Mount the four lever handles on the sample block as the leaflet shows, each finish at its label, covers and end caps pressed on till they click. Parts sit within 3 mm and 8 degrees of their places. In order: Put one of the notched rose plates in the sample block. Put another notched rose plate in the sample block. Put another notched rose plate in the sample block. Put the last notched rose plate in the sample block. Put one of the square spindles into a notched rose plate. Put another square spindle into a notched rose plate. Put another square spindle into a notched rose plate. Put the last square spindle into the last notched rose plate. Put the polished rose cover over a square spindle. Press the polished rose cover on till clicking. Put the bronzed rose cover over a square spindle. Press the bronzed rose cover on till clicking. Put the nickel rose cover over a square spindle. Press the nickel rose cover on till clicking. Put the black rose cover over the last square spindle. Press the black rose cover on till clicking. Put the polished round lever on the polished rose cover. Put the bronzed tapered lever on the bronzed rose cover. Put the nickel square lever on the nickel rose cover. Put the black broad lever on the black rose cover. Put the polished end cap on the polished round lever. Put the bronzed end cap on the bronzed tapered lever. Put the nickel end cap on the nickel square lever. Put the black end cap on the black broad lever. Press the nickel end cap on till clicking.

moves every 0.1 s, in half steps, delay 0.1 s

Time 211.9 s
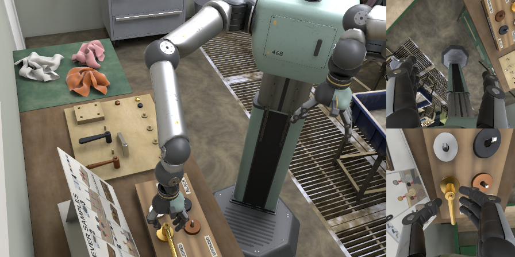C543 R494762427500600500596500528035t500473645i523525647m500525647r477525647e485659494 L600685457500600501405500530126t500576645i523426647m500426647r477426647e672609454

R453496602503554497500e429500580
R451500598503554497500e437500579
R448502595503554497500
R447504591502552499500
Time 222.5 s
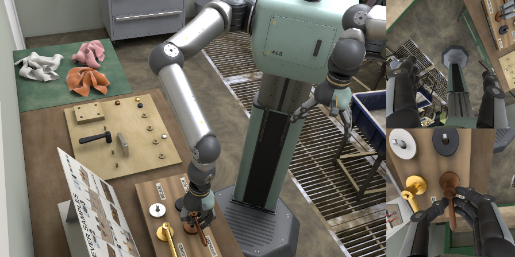C543 R517764429501600501595499531006t500488645i523517647m500512647r477513647e490660490 L600685457500600501405500530126t500576645i523426647m500426647r477426647e672609455

R500504503
R500512503
R500516503
R501514502
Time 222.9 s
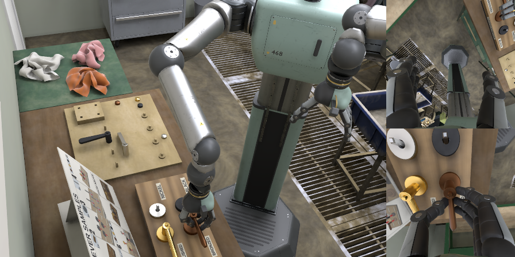C543 R516766429501600501595499531006t500488645i523517647m500512647r477513647e490661490 L600685457500600500405500530126t500576645i523426647m500426647r477426647e672609455

R503510503
R501504504
hold
hold
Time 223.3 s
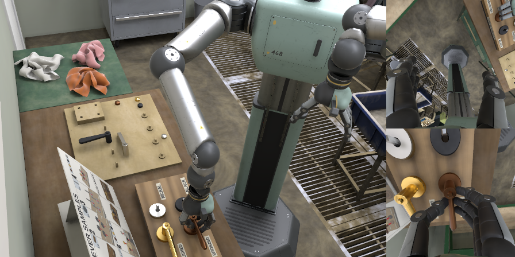C543 R517768429501600501595499531006t500488645i523517647m500512647r477513647e491663490 L600685457500600501405500530126t500576645i523426647m500426647r477426647e672609455

hold
R501498502t500511495i500493497m500493497r500493497
Rt500501500i500499500m500499500r500499500
Rt500499500i500501500m500501500r500501500
hold
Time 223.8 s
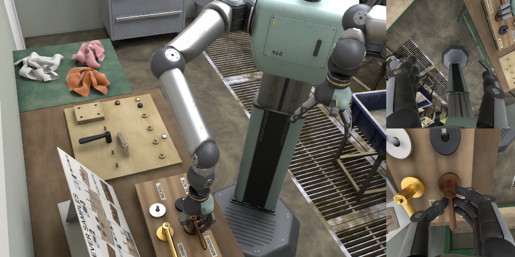C543 R517769429501600501595499531007t500487645i523518647m500512647r477513647e491663489 L600685457500600501405500530126t500576645i523426647m500426647r477426647e672609455

Rt500500499i500501500m500501500r500501500
Rt500500499i500501500m500501500
Rt500495499i500505499m500505499r500505499
Rt500489499i500507499m500508499r500508499
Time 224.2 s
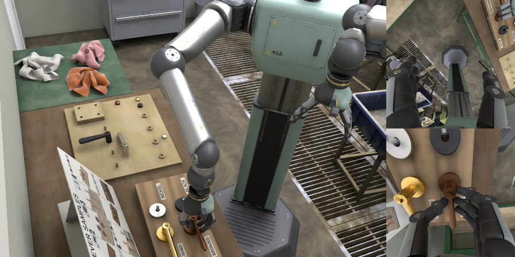C543 R517768429501600501595499531011t500486645i523520647m500514647r477515647e491663489 L600685457500600500405500530126t500576645i523426647m500426647r477426647e672609455

R500498503t500488500i500508500m500509500r500509500
Rt500492500i500505500r500506500
Ri500501500
Rt500499500i500499500
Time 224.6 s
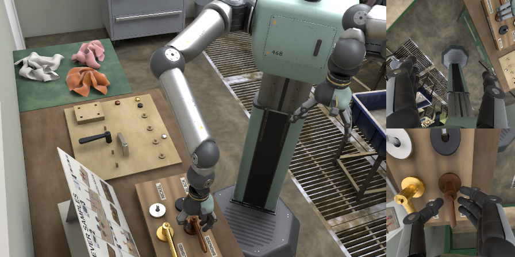C543 R517768429501600501595499531029t500475645i523527646m500522647r477523646e491663490 L600685457500600500405500530126t500576645i523426647m500426647r477426647e672609455

Ri500498500
Ri500497500
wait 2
R500484503t500498500i500501500m500502500r500501500
R499470506500502500500
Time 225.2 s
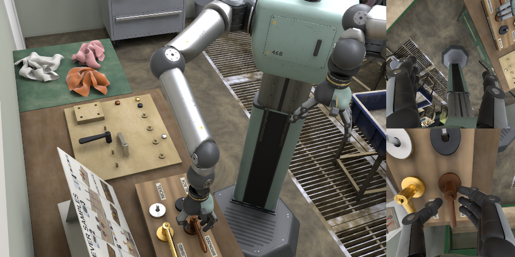C543 R517768429501600501595499531032t500474645i523524646m500524647r477524646e491663490 L600685457500600501405500530126t500576645i523426647m500426647r477426647e672609455

R488456520500510500500t500499500
R476454540500522500500
R456464563500548500500
R443480579500572500500
